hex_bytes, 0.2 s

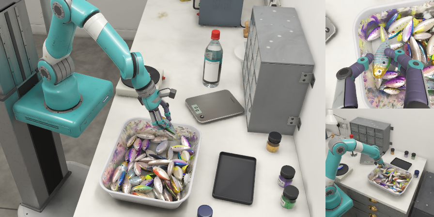R 16 814 911, 46 88 -9, -29 6 -96, 21, tips 0 -17 122, 10 14 122, -10 23 123. Camera 936, 0 64 77, 100 0 0

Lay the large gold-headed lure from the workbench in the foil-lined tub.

69C8E18207F9839792F3D800800800800800800800800800
